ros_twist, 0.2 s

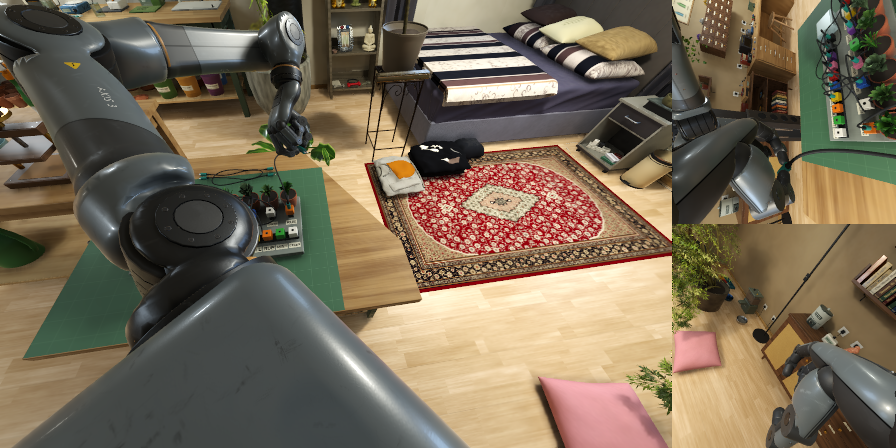R 391 -338 298, -1 0 -100, -20 -98 0, 28, tips 17 16 108, 27 77 109, 6 44 75, -13 40 67. L 379 419 286, 17 -52 -83, 98 16 10, 0, tips 17 -34 107, 25 -56 109, 6 -45 63, -14 -43 56. Base. Head 43 54. Camera 103 50 622, 42 40 -81, 68 -73 0

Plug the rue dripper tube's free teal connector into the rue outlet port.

right_twist: {linear: {x: 0.000, y: 0.000, z: 0.000}, angular: {x: 0.00, y: 0.00, z: 0.00}}
right_gripper: {position: 0.028}
right_thumb: {thumb_x: 0.000, thumb_y: 0.000, thumb_z: 0.000}
right_index: {index_x: 0.000, index_y: 0.000, index_z: 0.000}
right_middle: {middle_x: 0.000, middle_y: 0.000, middle_z: 0.000}
right_ring: {ring_x: 0.000, ring_y: 0.000, ring_z: 0.000}
left_twist: {linear: {x: 0.017, y: 0.124, z: 0.180}, angular: {x: 0.13, y: -0.42, z: 0.35}}
left_gripper: {position: 0.001}
left_thumb: {thumb_x: 0.000, thumb_y: 0.000, thumb_z: 0.000}
left_index: {index_x: 0.000, index_y: 0.000, index_z: 0.000}
left_middle: {middle_x: 0.000, middle_y: 0.000, middle_z: 0.000}
left_ring: {ring_x: 0.000, ring_y: 0.000, ring_z: 0.000}
cmd_vel: {linear: {x: 0.000, y: 0.000}, angular: {z: 0.00}}
head: {pan: 0.00, tilt: 0.00}
